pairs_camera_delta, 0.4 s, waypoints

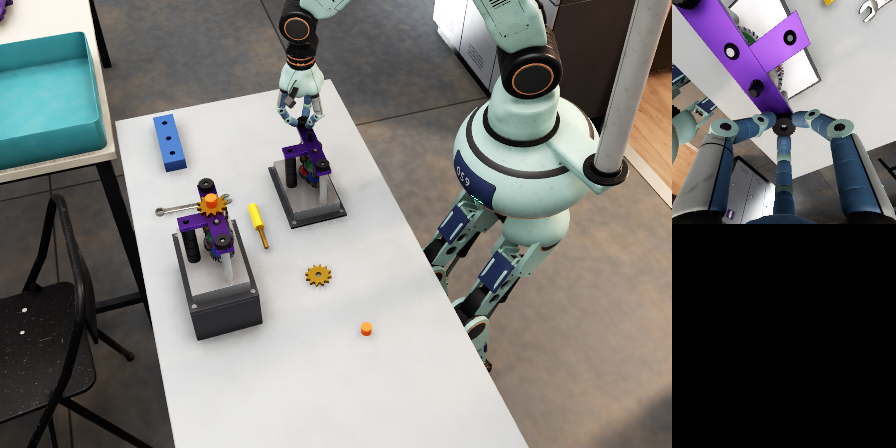R -73 -232 1535, -1 66 75, -72 -52 46, 22, tips 0 -19 146, 16 9 146, -17 10 146. Base. Camera 1147, 1 -67 -75

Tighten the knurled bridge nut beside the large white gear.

position x=+0 y=-1 z=+1 rotation rx=-0.4 ry=+33.9 rz=+37.9 grip=-15 thumb thumb_x=+0 thumb_y=+13 thumb_z=-6 index index_x=-17 index_y=-7 index_z=-9 middle middle_x=+13 middle_y=-9 middle_z=-7 | base forward=+0 left=+0 turn_left=+0.0
